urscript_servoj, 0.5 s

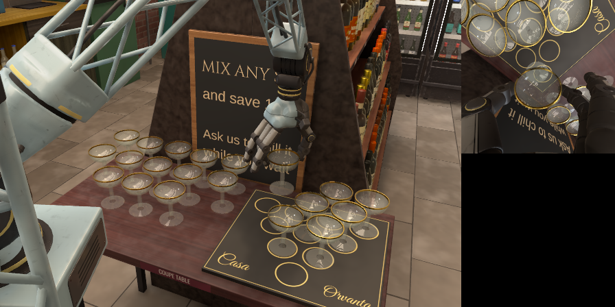R joints 56 47 26 92 -26 47 -130, 630 -458 183, 0 0 -100, -34 94 0, 79, tips 0 -53 176, 30 96 176, 0 50 178, -30 95 176. Torso joints 528. Base. Camera -348 -346 721, 88 3 -48, 4 -100 2
servoj([0.9846, 0.8253, 0.4540, 1.5991, -0.4539, 0.8235, -2.2679])
rq_move(123)
set_thumb([0.000, -0.053, 0.176])
set_index([0.030, 0.096, 0.176])
set_middle([0.000, 0.050, 0.178])
set_ring([-0.030, 0.095, 0.176])
set_torso([0.528])
set_base([0.000, 0.000, 0.0000])

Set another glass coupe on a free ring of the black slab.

servoj([1.0286, 0.9233, 0.4471, 1.5001, -0.4923, 0.8218, -2.3892])
rq_move(148)
set_thumb([0.000, -0.041, 0.175])
set_middle([0.000, 0.033, 0.176])
